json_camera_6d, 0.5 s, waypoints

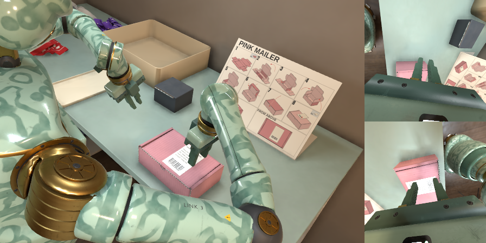R 44 97 827, -19 70 69, -69 40 -60, 40. L -150 -60 969, 19 55 81, 69 -67 29, 14. Base. Camera 733, 10 -78 -62
{"right": {"position": [0.044, 0.097, 0.827], "rotation": [0.696, 0.595, -0.403, -0.692, 0.403, -0.599], "gripper": 0.040}, "left": {"position": [-0.150, -0.060, 0.969], "rotation": [-0.701, -0.502, 0.506, 0.686, -0.668, 0.288], "gripper": 0.014}, "base": [0.000, 0.000, 0.000]}

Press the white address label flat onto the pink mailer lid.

{"right": {"position": [0.110, 0.128, 0.761], "rotation": [0.694, 0.597, -0.402, -0.692, 0.400, -0.601], "gripper": 0.050}, "left": {"position": [-0.150, -0.060, 0.969], "rotation": [-0.702, -0.502, 0.506, 0.686, -0.668, 0.288], "gripper": 0.014}, "base": [0.000, 0.000, 0.000]}
